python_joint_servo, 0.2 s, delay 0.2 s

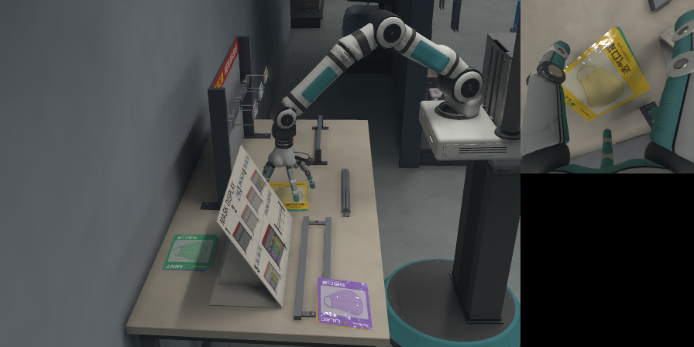R joints -19 47 84 0 49 18, 647 201 58, 0 0 -100, 100 1 0, 158, tips 0 -90 147, 112 -36 129, 53 73 147, -53 73 147, -112 -36 130. Torso joints 715. Base. Camera 589 1931 1057, 7 -87 -48, -100 -6 -5
arm.servo_j([-0.328, 0.820, 1.459, 0.000, 0.857, 0.316])
arm.gripper.move(0.158)
arm.move_thumb(0.000, -0.090, 0.147)
arm.move_index(0.112, -0.036, 0.129)
arm.move_middle(0.053, 0.073, 0.147)
arm.move_ring(-0.053, 0.073, 0.147)
arm.move_little(-0.112, -0.036, 0.130)
torso.move(0.715)
base.move(0.000, 0.000, 0.000)

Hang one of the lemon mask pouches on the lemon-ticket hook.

arm.servo_j([-0.327, 0.874, 1.450, 0.000, 0.812, 0.315])
arm.move_index(0.112, -0.037, 0.129)
arm.move_little(-0.113, -0.037, 0.129)
